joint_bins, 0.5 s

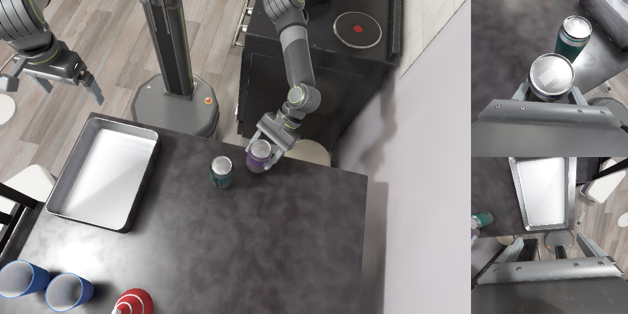R joints 78 -20 45 5 -117 36, 607 112 315, 0 0 -100, 0 -100 0, 110. L joints 11 52 62 89 -59 -64, 550 543 81, 57 -36 -73, -53 -85 1, 65. Torso joints 931. Camera 916 527 891, -39 -6 -92, -23 97 4

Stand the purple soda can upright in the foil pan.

129 128 127 129 129 128 255 128 166 175 140 111 176 135 128
